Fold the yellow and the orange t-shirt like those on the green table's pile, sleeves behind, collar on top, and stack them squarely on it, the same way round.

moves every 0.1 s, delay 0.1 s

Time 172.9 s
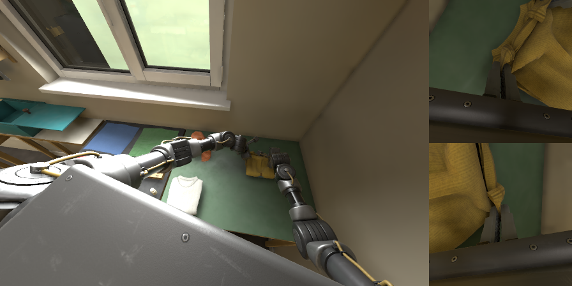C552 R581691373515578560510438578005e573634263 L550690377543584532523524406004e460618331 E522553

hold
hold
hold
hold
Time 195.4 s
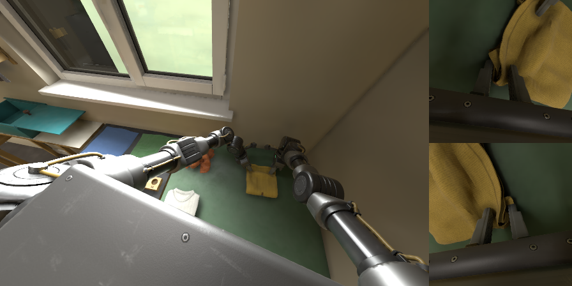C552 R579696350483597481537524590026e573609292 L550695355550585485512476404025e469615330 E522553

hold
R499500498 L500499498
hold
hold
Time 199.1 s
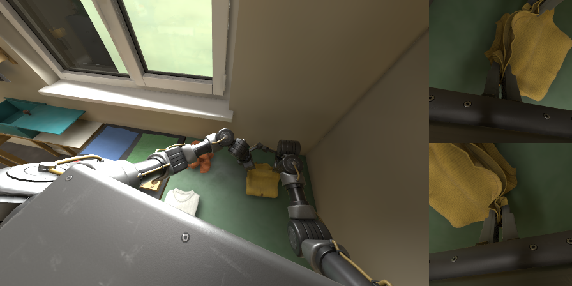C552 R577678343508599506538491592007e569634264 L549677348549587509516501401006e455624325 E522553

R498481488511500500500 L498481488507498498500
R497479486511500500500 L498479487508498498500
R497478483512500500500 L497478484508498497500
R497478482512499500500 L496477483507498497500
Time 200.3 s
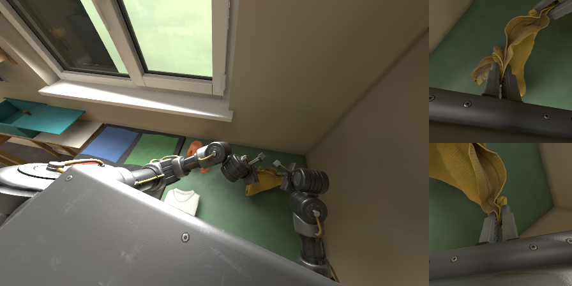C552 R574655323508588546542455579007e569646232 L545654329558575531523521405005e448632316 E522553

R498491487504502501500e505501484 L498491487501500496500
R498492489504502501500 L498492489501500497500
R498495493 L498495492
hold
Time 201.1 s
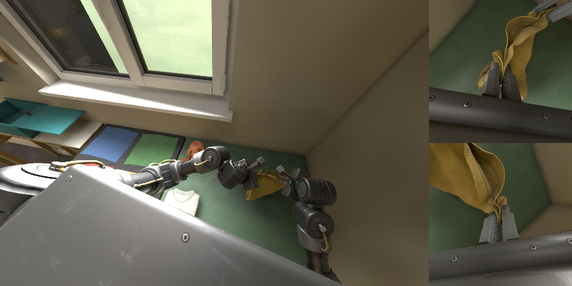C552 R573652318508586551545451575007e571646224 L544650323561572532524521405005e446634313 E522553

hold
hold
hold
hold
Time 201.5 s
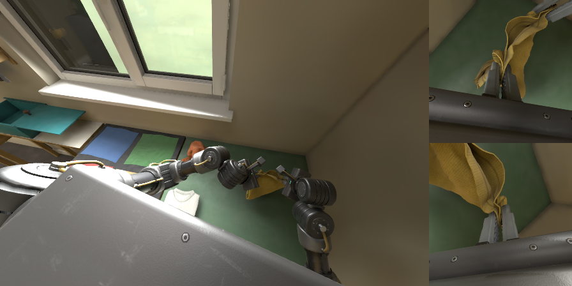C552 R573652318508586551545451575007e571646225 L544650323561572532524521405005e446634313 E522553

hold
hold
hold
hold
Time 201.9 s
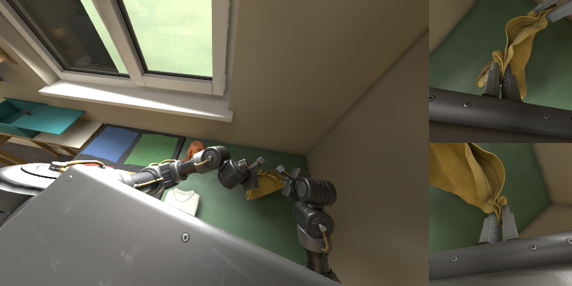C552 R573652318508586551545451575007e571646225 L544650323561572532524521405005e446634313 E522553

hold
hold
hold
hold
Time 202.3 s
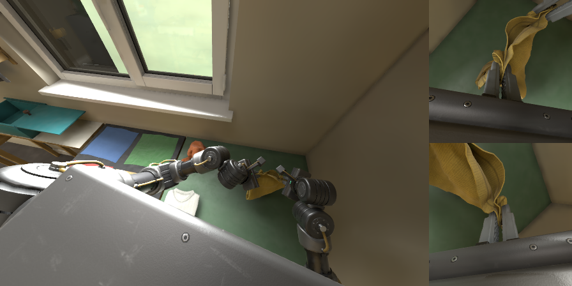C552 R573652318508586551545451575007e571646224 L544650323561572532524521405005e446634313 E522553

hold
R501500500501501500500
R502500500 L501500501 B499500502
R503500501500501500500 L503500502 B497500505
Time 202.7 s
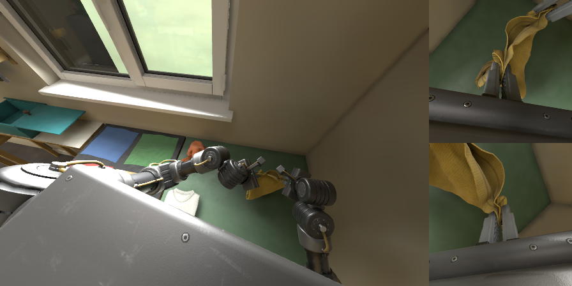C552 R573652318508585551546451574007e571646224 L544650323561572532524521405005e446634313 E522553

R504500502 L504500503500501500500 B495500508
R505499503500501500500 L505499504 B494500511
R507499503 L507499505500502499500 B492500514
R510499504500502500500 L511499505500502499500 B491500517
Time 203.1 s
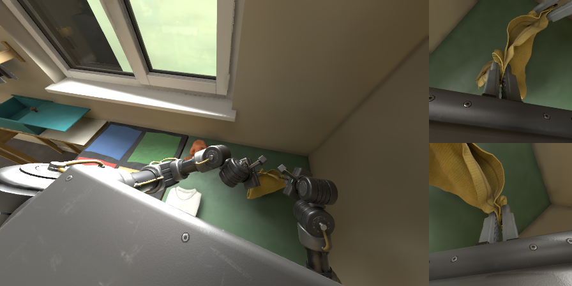C552 R575652319508586551546451574007e571646225 L546650325562572531523521405005e448633315 E522553

R512500503500503500500 L513500506501503500500 B490500518
R515500502500504500500 L515500505500503500500 B489500520
R517500501500504500500 L517500505500504500500 B487500521
R518499500500504500500 L519499504500504500500 B487500523
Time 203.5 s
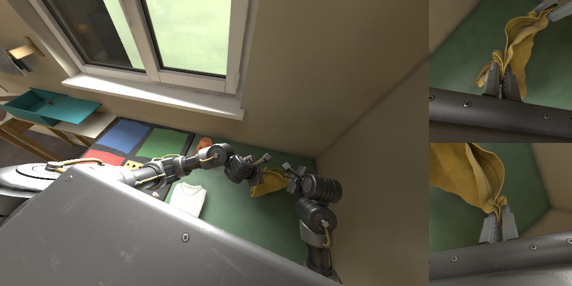C552 R580652320510586551549451572007e571646226 L552650327563572529520521404005e450631318 E522553

R518499499500504500500 L520499503500504500500 B486500523
R519500499500505500500 L520499503500504500500 B487500523
R521500499500505499500 L521500503500505500500 B486500523
R521500498500505499500 L522499502500505499500 B487500523
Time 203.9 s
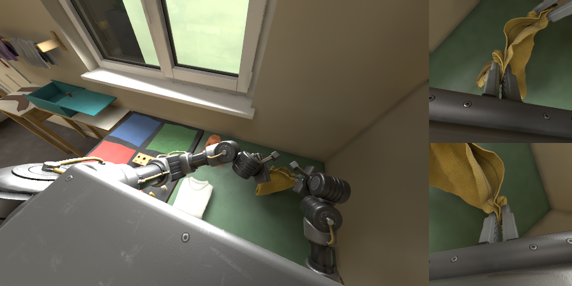C552 R587652320513586550554452569007e571646228 L560650328564572525514521403005e455629321 E522553

R521500496500505500500 L522499501500505499500 B487500523
R519500495500505500500 L520499499500505500500 B489500521
R519500495500504500500 L520500499500505500500 B489500519
R518500494500504499500 L519500498500504500500 B490500517
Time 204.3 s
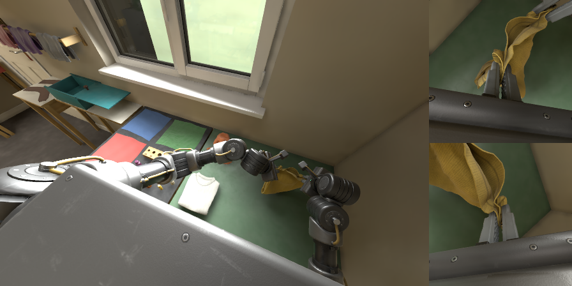C552 R595652319517586549558451565007e573646228 L568650329566572521507521403005e461626322 E522553

R517500493500504500500 L518500497501504500500e514492504 B491500514
R515500493500504500500 L516499497501503500500 B493500512
R512500493500504500500 L514500496500503500500 B495500509
R509500494 L511499497500502500500 B497500506
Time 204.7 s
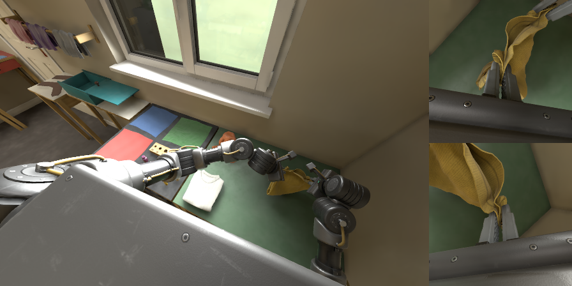C552 R602652316519586548562451562007e573646227 L576650328567572517502522402005e467622323 E522553

R508500494500502500500 L508500496500502500500
R506500494500502500500e502500496 L506500495500502500500
R504500495e504500495 L504500496
R503500497e503500497 L503500497500501500500
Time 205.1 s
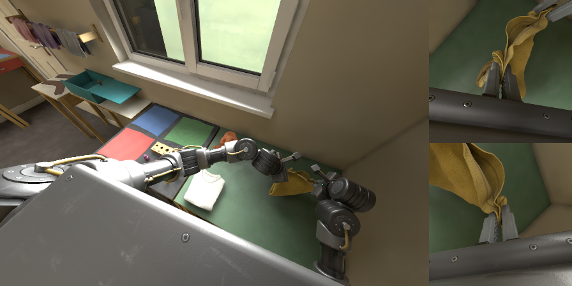C552 R604652313521586547563451561007e573646226 L578650326568572516500522402005e469622322 E522553

R501500498e500500499
Re500500499
hold
hold
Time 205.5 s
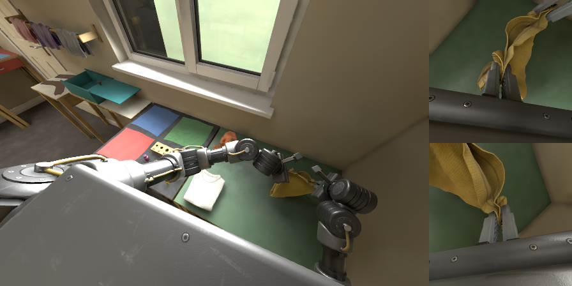C552 R605652313521586547563451560007e574646225 L579650325568572515499522402005e470622322 E522553

hold
hold
hold
hold
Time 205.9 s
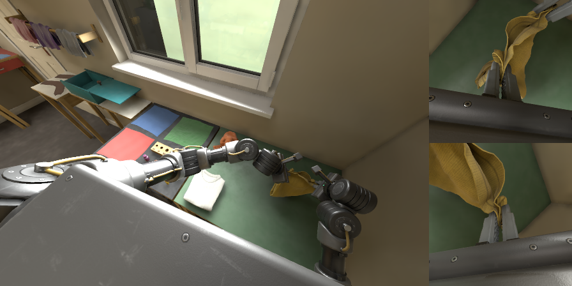C552 R605652313521586547563451560007e574646225 L579650325568572515499522402005e469622322 E522553

hold
hold
hold
hold
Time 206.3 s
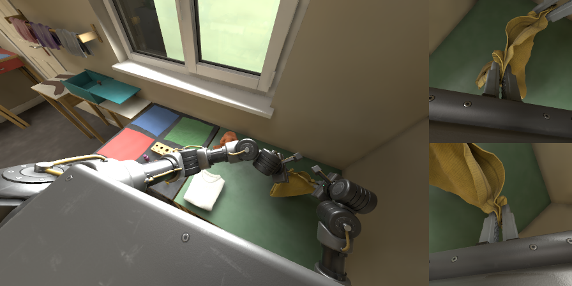C552 R605652313521586547563451560007e574646225 L579650325568572515499522402005e470622322 E522553

hold
hold
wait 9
R500500498501502501500 L501500500502502500500
R499499495502505502500 L503500501504504500500
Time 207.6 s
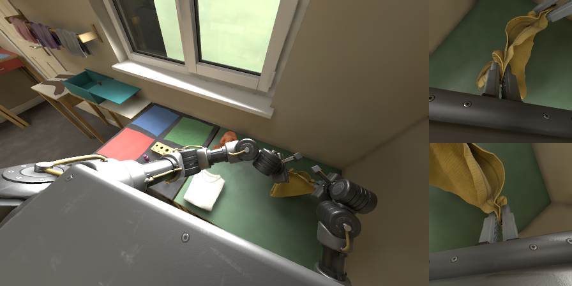C552 R605652313521586547563451560007e574646225 L579650325568572515499522402005e469622322 E522553

R499499494503506503500 L504500502505506501500
R499499494504506503500 L504499502505506501500
R499500494504506503500 L504500501505506500500
R498500494503506504500 L503501501505506500500
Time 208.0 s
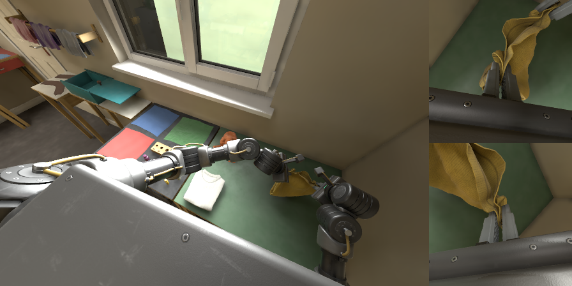C552 R604651311521584549570451553007e572646223 L580650326568572515491528404005e470620324 E522553

R498500494503507504500 L503500502505506500500
R498500494503507504500 L504499502506507501500
R499500493503507503500 L505500501506507501500
R499500493503507504500 L506501500506507500500
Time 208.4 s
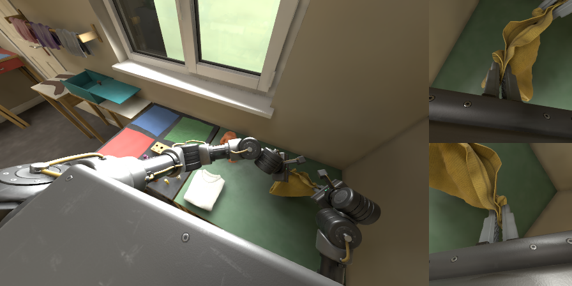C552 R604651308521583551576453544007e570646220 L582650327569571514483535408005e471618326 E522553

R498500493503508504500 L506501501506507500500
R498500493504508505500 L505501501506508500500
R498500493504508505500 L505500501506508500500
R497501493504509506500 L505501501507508501500
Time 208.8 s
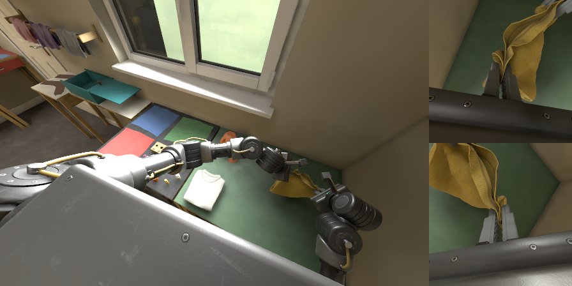C552 R603651306522582553583456534007e569647217 L584651327570570513474542413005e472616328 E522553

R497500493503510505500 L506501501508509500500
R498500493503510506500 L507501500508509500500
R498501493503510506500 L507502500507510500500
R497501493504510507500 L508501499508510500500
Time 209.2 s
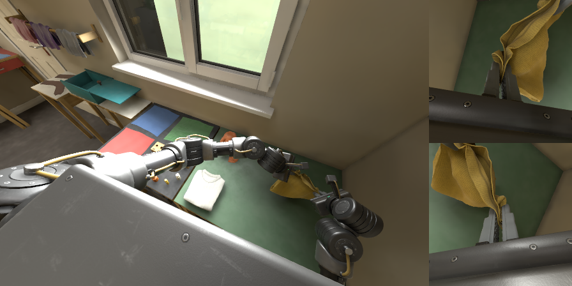C552 R602652303522582553590462521007e567647213 L587652327571569512464550422005e473613330 E522553

R496501493504510507500 L507502499508510500500
R496500493504511507500 L508502498508510500500
R497501493503512507500 L508501498508510500500
R498502493503512508500 L509502496509511499500
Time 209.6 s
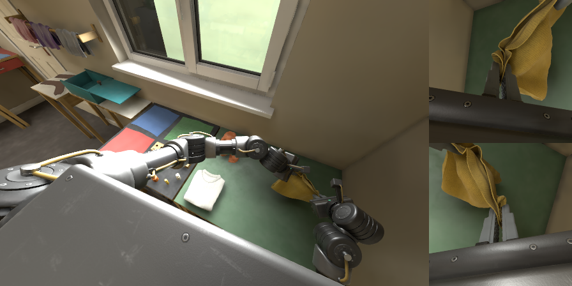C552 R601652300523581554595470506007e563647211 L590652327573568509454558433005e476610331 E522553

R497502493503513509500 L509503496509512499500
R496502494503515509500 L510503496510513499500
R495502494503516509500 L511503496510513498500
R496502493503517509500 L513503494510514498500
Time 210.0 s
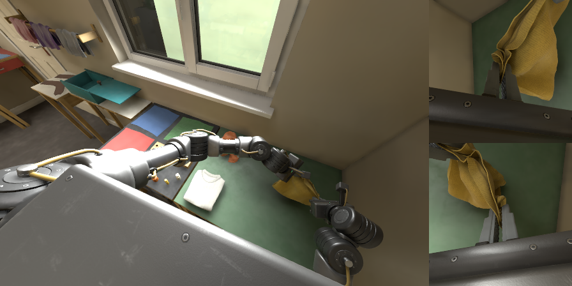C552 R600653298523582553597481486007e562647207 L594653325575566505445566450005e478607332 E522553

R495503493502518510500 L514504493510515497500
R495504494502519509500 L514504493511515497500
R494505495501519509500 L514505494510514497500
R494505495501519508500 L514505494509514497500
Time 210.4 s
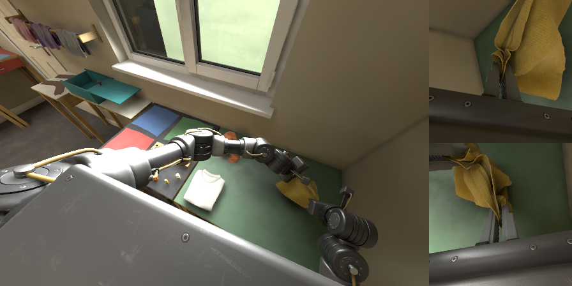C552 R598654295526583549592494462007e566646202 L599655323577563500439574471005e482605332 E522553

R493505496500517507500 L513506494508513497500
R494506497500516506500 L512506494507512497500
R494507498499514504500 L510506495506510498500
R494507499498512503500 L508507496504508498500
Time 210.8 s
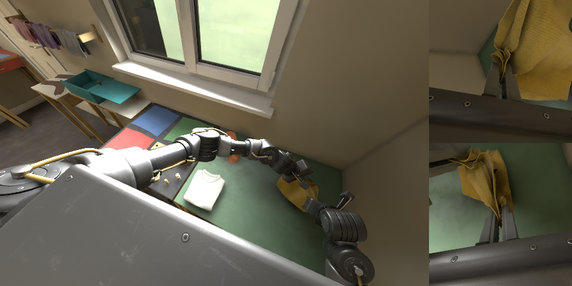C552 R596657294530586542581501441007e575644201 L605658320579561492439579492005e488602329 E522553

R494508500497508502500 L505508497502507499500
R493509502496506501500 L502509499499505500500
R490513504495503499500 L495512503498504502500
R487517506494501498500 L489517505497503504500
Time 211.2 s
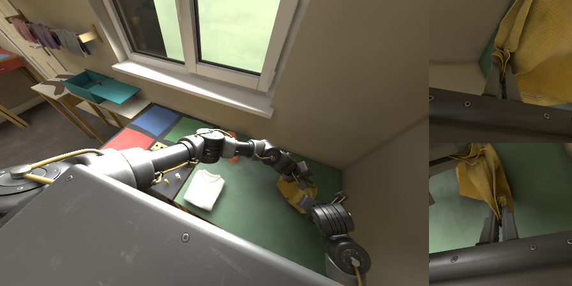C552 R593661294533588535575498434007e580644205 L606661320578560486439579497005e491601328 E522553

R484516507494499498500 L483516508498502504500
R482511509496499498500 L481511509499501504500
R480505509 L480505510501501503500
R480501509501500498500 L480501510502501502500
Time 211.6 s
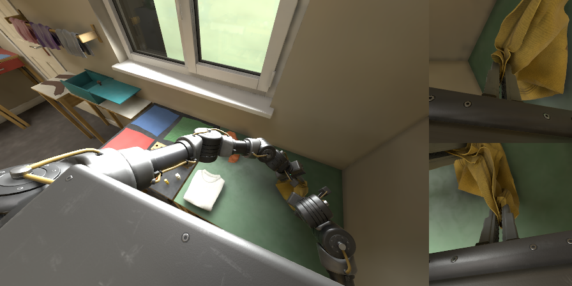C552 R586665297535588530575492434007e584644211 L599666323575564483435575497005e487602330 E522553

R479499509503499498500 L479499510503500502500
R480498510504499498500 L479499510504499503500
R480498510504499499500 L481499509504500503500e485494514
R481499510503500499500 L481500509503500503500
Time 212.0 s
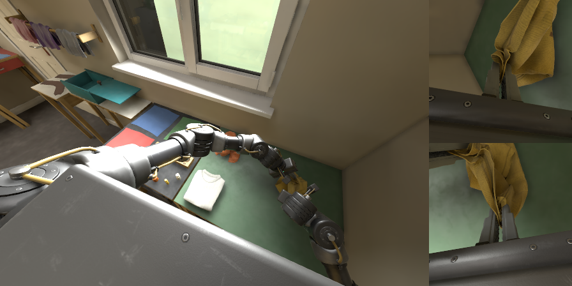C552 R579665301537586534575493435007e587643216 L592666327573567486432574500005e482601334 E522553

R482500508502500499500 L482500509502500503500
R483500508502500500500 L483501508501500504500
R483501507502499500500 L485501507501500504500
R485502507 L485502507501499504500
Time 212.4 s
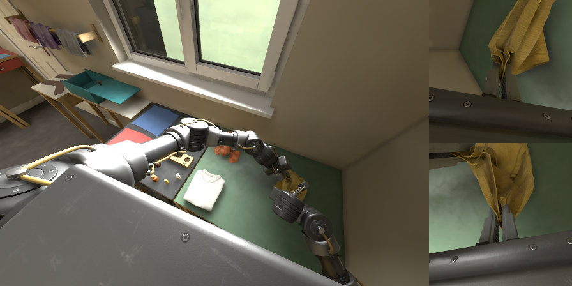C552 R573665304538585537576494435007e588643222 L585666330570570488429571502005e477599338 E522553

R486503507501500500500 L486503507501499503500
R486503507502501501500 L487503507501499503500
R487504506 L487504507500499504500
R487504506501500501500 L487504506500499504500
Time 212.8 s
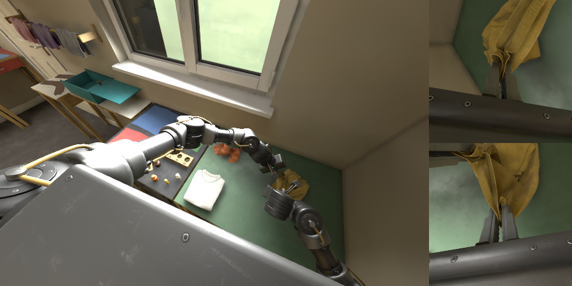C552 R566666307538584539575496434007e587642228 L579668333566574490425567501005e473598341 E522553

R488504505501500501500 L489503505500499503500
R488504505 L488504505500499503500
R489504506501500501500 L488505505500499504500
R489504505501500501500 L489505505500499504500
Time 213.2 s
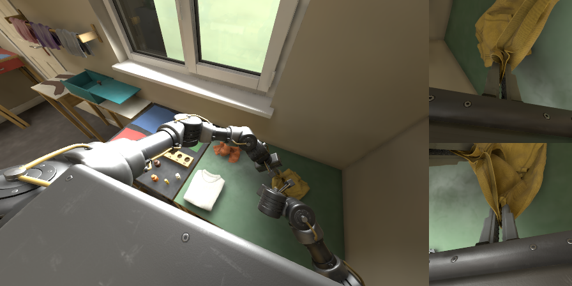C552 R562668309538584540575498434007e586642231 L575669335563577491423564500005e471598342 E522553

R493503503 L494503503
hold
hold
hold
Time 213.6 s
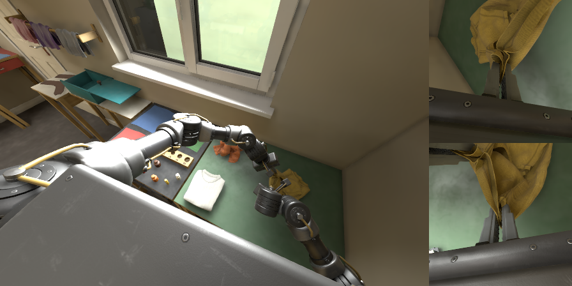C552 R560669310537584540575499434007e586642233 L573670336561579491421562500005e470597343 E522553

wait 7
L499500500
hold
hold
R495498500500500501500 L495498501500499501500
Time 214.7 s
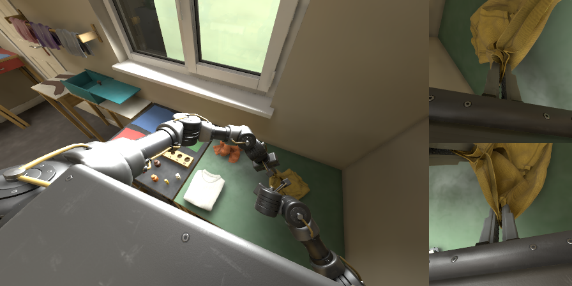C552 R560669310537584540575499434007e586642233 L572670336561578491421562500005e470597343 E522553

R491496501501499501500 L490496501500499502500
R487495501501498502500 L486494502500498502500
R486494501501498502500 L484495502500498502500
R485495501501498502500 L484495502500498502500
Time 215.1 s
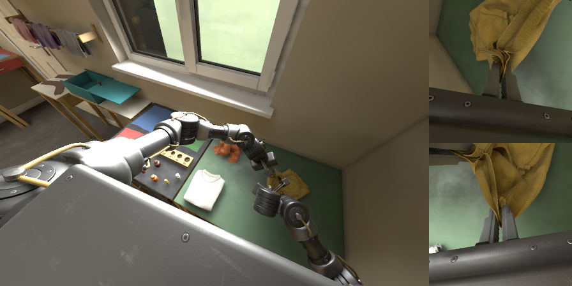C552 R557668310535584541576500435007e584642234 L569669336560580492420560498005e467597344 E522553

R485495502501498502500 L484495503500499503500
R484495503501498502500 L483494503501499503500
R483494503501498503500e486503503 L481494505501499503500
R481494504502498503500e486502504 L479495505501499503500
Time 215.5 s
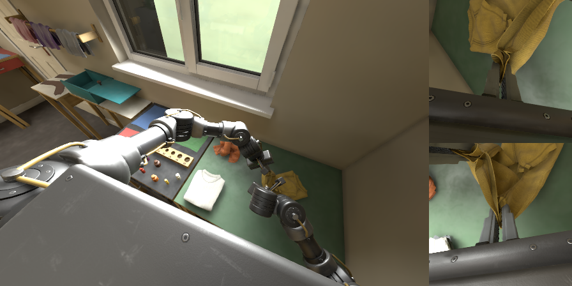C552 R551666311532584543578503437007e581643235 L563667337558582494418557497005e463595347 E522553

R479495505502498504500e487501506 L478495506
R477496506502498504500 L478496506501499502500
R477497508502499504500 L477497508501499502500
R477498510502499504500 L478498509501500502500
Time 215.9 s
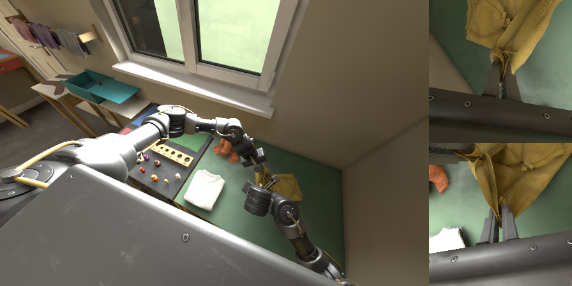C552 R544664313526585546579508439007e576644237 L555665340555583496417555497005e456593350 E522553

R476499511502499505500 L477499511501501502500
R475500512503500506500 L477500512502502502500
R474501514503501507500 L478501512502503502500e483492506
R475502515503502507500 L479502512503504501500e483492505
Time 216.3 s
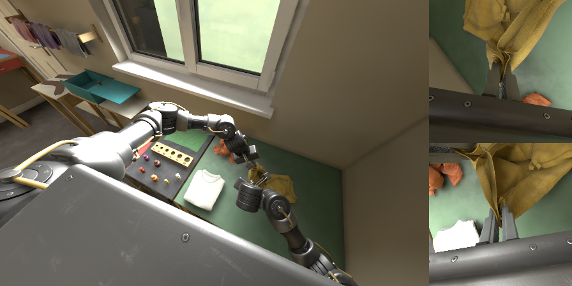C552 R534663317521585549579515441007e572643242 L546664344553585497415553498005e448592351 E522553

R475502515503502507500 L480503513503504501500
R477502514503503507500 L480502513503504501500
R478502514503503507500 L481502512502503501500
R478502514503502507500 L482502512502503501500
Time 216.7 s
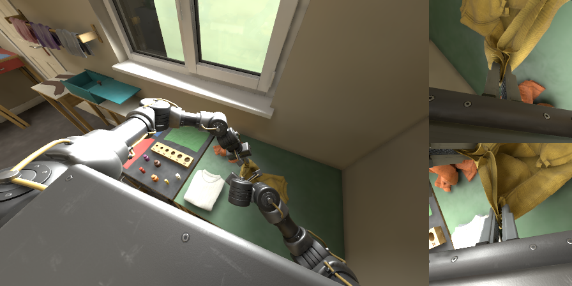C552 R525664323515584552575524439007e571640250 L538666348551586497414552505005e442589353 E522553

R480501513503501506500 L484502512502503502500
R483502513502500506500 L485501512502502502500
R485502513502500505500 L487501512502501502500
R487501512502500505500 L488502511502501502500
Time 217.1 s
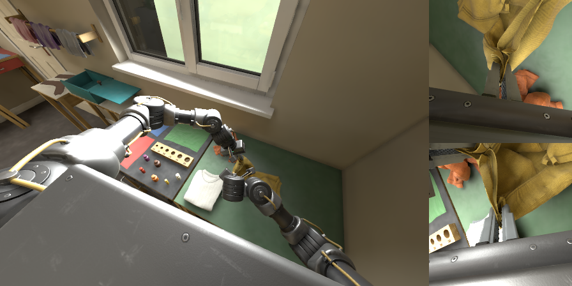C552 R517665328509583554572533438007e571637258 L531666353550587498414550509005e437587354 E522553

R488501511502500504500 L489501511502502501500
R490501510501500504500 L490501510502501501500
R490501510501500504500 L491501510501501501500
R491501510502500504500 L492501509501501502500
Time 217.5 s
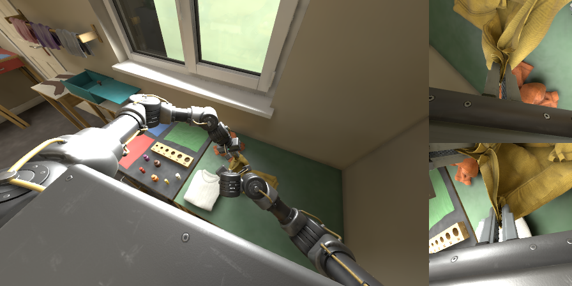C552 R512666333504583556569538439007e572634263 L526667358548588499413548512005e434586354 E522553

R492501509502500503500 L493500508
R496501506501500502500 L496500505
R498500502
hold
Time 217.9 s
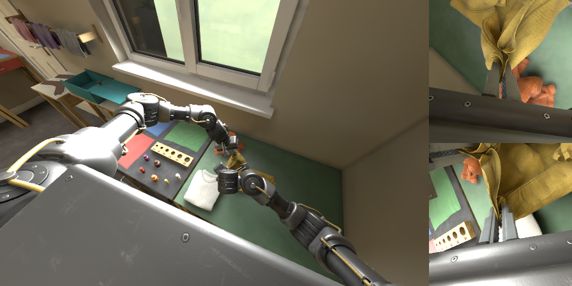C552 R509666336501582558568542439007e572632268 L524667360547588499412546513005e433585355 E522553

hold
hold
hold
hold
hold
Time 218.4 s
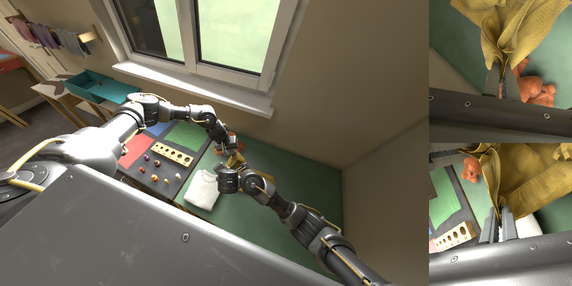C552 R509666336501582558567542439007e572632267 L524667361547588500412546513005e433585355 E522553

hold
R504498498 L504498499501500501500
R509496497500499499500 L509496499
R513495496500499498500 L512494498500499501500
R513495495500499498500 L512495497
